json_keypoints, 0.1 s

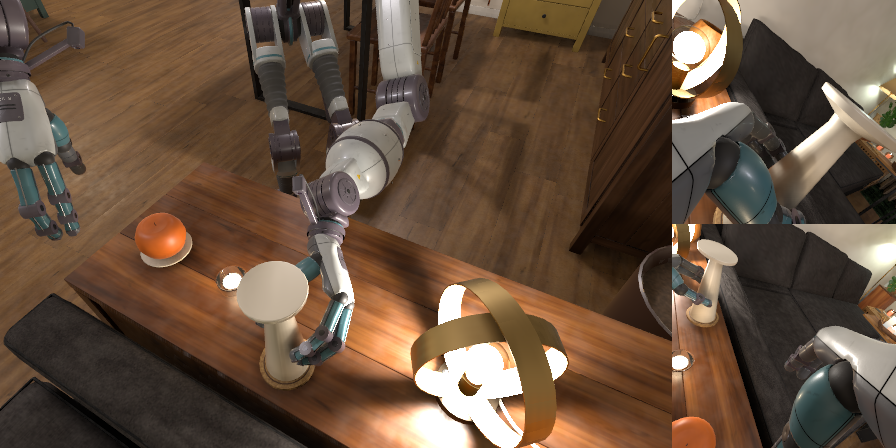R 659 -517 827, 0 0 -100, 100 0 0, 119, tips 21 -14 152, 30 130 154, 6 130 155. L 919 -245 697, 46 -82 -35, -87 -49 1, 60, tips 21 -17 153, 30 -96 155, 6 -100 155. Camera 1207 -251 1248, -64 19 -74, 29 96 0
{"right": {"points": [658.9, -517.3, 947.3, 589.5, -517.3, 827.3, 728.5, -517.3, 827.3], "thumb": [21.3, -13.5, 151.9], "index": [30.0, 129.6, 153.6], "middle": [5.7, 130.2, 154.5]}, "left": {"points": [864.6, -146.7, 738.7, 884.2, -264.6, 697.0, 954.4, -225.3, 696.5], "thumb": [21.2, -17.0, 153.3], "index": [30.1, -96.0, 154.8], "middle": [5.6, -99.7, 154.6]}}

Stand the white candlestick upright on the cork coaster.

{"right": {"points": [659.0, -517.2, 947.4, 589.6, -517.3, 827.3, 728.6, -517.2, 827.4]}, "left": {"points": [859.9, -137.9, 741.7, 871.9, -260.0, 700.0, 957.3, -212.2, 699.4], "thumb": [21.2, -8.0, 153.3], "index": [30.1, -107.0, 154.8], "middle": [5.6, -109.7, 154.6]}}
